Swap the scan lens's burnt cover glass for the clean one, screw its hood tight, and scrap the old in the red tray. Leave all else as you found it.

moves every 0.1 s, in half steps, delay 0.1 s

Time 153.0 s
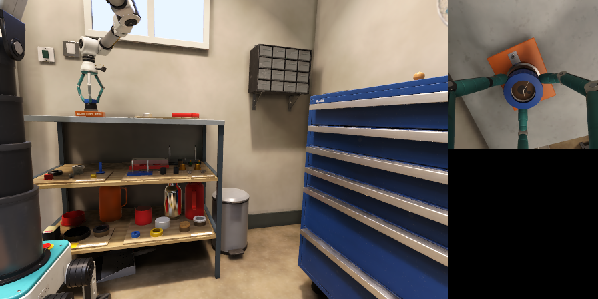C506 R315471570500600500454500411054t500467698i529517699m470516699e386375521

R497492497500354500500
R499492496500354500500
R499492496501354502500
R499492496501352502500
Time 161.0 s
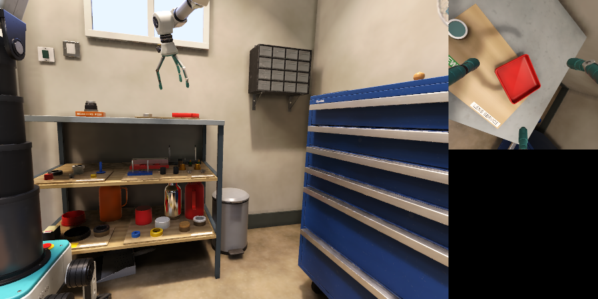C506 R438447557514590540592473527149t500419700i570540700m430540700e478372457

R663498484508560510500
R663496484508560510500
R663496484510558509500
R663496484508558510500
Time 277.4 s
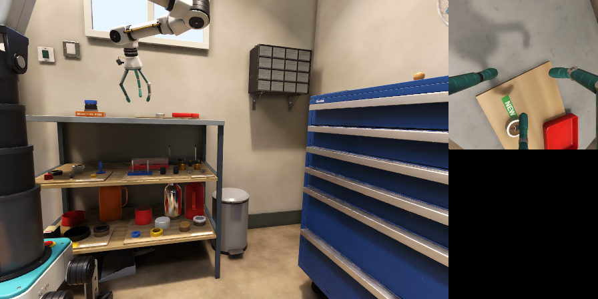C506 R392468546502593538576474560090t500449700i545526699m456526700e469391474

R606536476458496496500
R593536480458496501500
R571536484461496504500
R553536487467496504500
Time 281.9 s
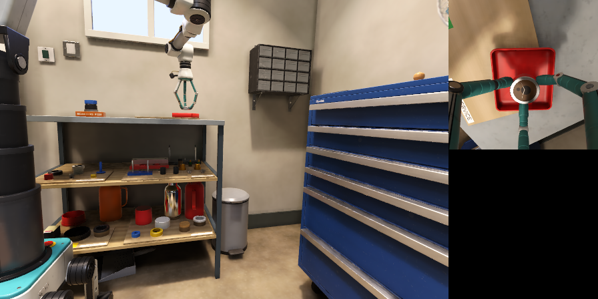C506 R447477566501600502572498570039t500476698i524514699m478514699e469388475

hold
R499498496
hold
Rt500519495m526486491
R499500496
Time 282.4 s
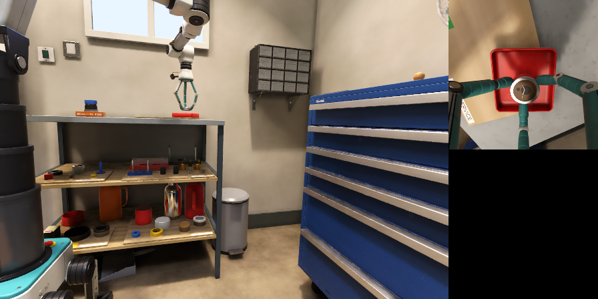C506 R446478566500600500572500570039t500476698i524514699m478514699e468388477

R501512497
R502528499
R502538499
R500540500
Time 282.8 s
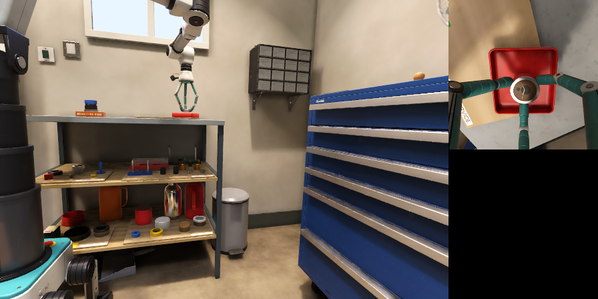C506 R447481566500600500572500570039t500476699i525514699m478514699e468389477

R499532498
R497522497
R499512496
hold
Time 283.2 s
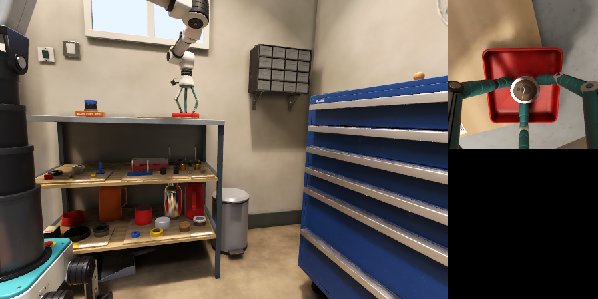C506 R447486566500600500572500570039t500476699i525514699m478514699e467391478

hold
hold
R497498499500496500500t500509498i486492496m513492496
R497498499500492500500t500501500i499500500m500500501
Rt500499500i501501500m499501500
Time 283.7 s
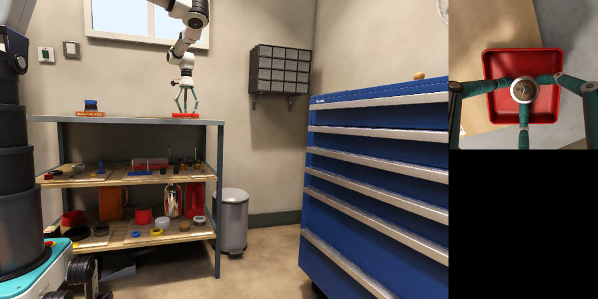C506 R447487566500600500571500570040t500475699i525514699m478514699e467391478

R497494497t500499500i501501500m499501500
R499476496500502500500t500498500i502500500m499501499
R499454496502506499500t500498500i502501500m498501500
R498428494507508497500t500492500i506503500m493504500
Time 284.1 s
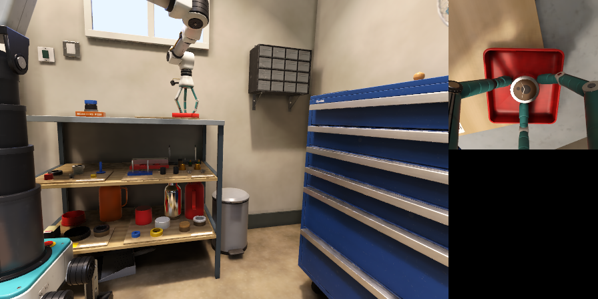C506 R447485566500600500570500572045t500473699i527515699m476515699e467391478

R494412489513504495500t500492500i505503500m493503500
R493410481524502489500i502502500
R491418476533500486500t500498500
R488430473541500483500
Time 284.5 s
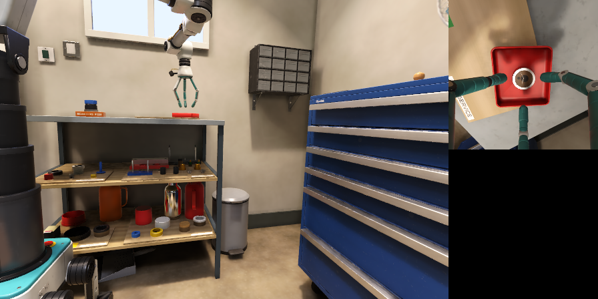C506 R447472565504600509571491569059t500465699i532518699m469518699e470387473

R486436473542500482500
R487440475539500484500
R488442479534500487500
R489446483526500490500
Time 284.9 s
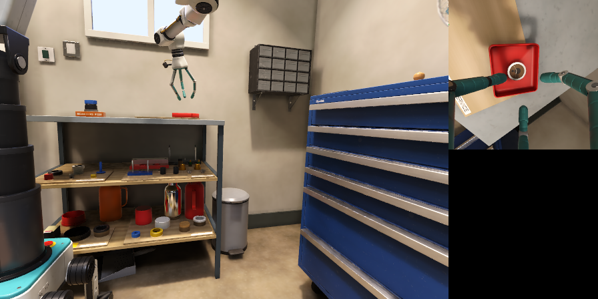C506 R446462563514594531569468565059t500464699i531518699m469518699e476385460

R493452488517500494500
R495466491509500497500
hold
hold
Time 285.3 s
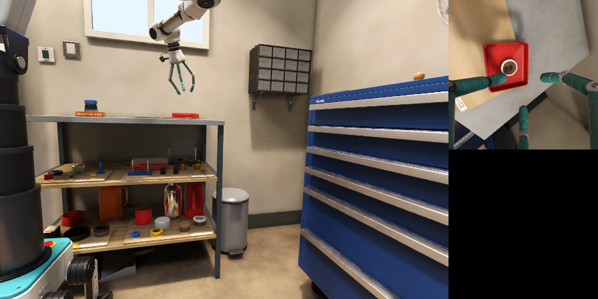C506 R445454562518590540568459561059t500464699i531518699m469518699e478383454

hold
hold
hold
hold
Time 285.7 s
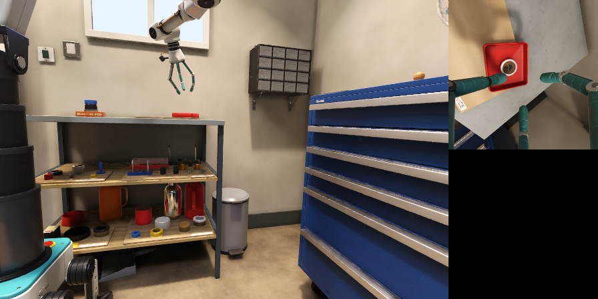C506 R445454561518590540568459561059t500464699i531518699m469518699e478383453

hold
hold
hold
hold
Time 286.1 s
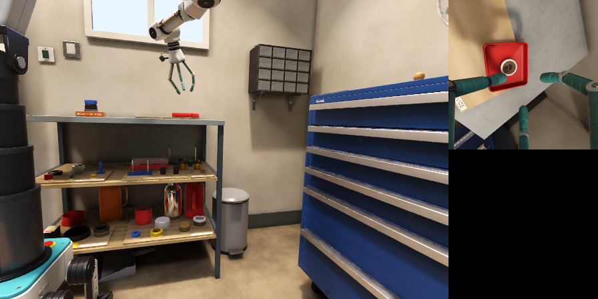C506 R445454561518590540568459561059t500464699i531518699m469518699e478383453

done
